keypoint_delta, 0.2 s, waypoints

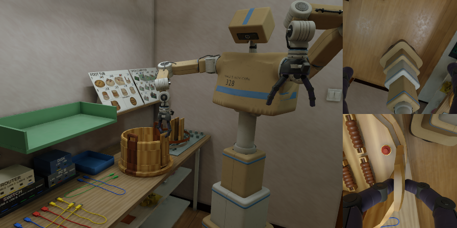R -31 478 1429, 3 100 -1, 77 -2 -64, 7, tips 0 -12 145, 0 11 146. L 420 156 856, 0 100 0, -100 0 5, 126, tips 0 75 146, 0 -74 147. Base. Camera 716, 1 24 97, 100 -2 0

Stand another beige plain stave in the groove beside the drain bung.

R501502498504500494493501502t500529482i500458469 L500500501501500501501499497 B500500500
